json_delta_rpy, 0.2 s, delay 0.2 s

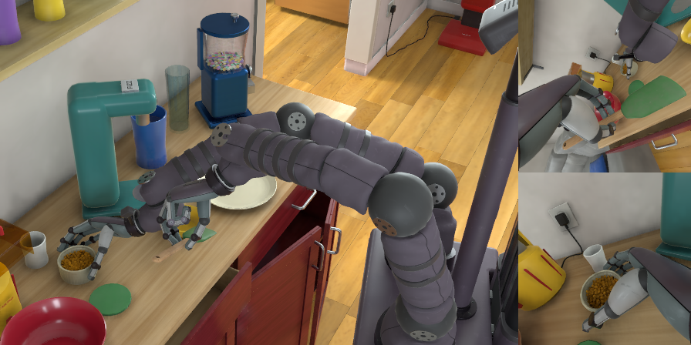R 851 79 39, 44 69 -58, 84 -54 -1, 106, tips 15 -18 140, 21 102 141, 4 103 141, -13 103 136, -28 106 121. L 568 151 240, 11 41 -90, -99 14 -6, 11, tips 14 -24 140, 24 -50 141, 6 -51 140, -9 -37 58, -23 -35 52. Camera 217 1161 1246, 15 -78 -61, -97 -22 4

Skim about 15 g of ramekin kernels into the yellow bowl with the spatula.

{"left": {"grip": 0.00}}
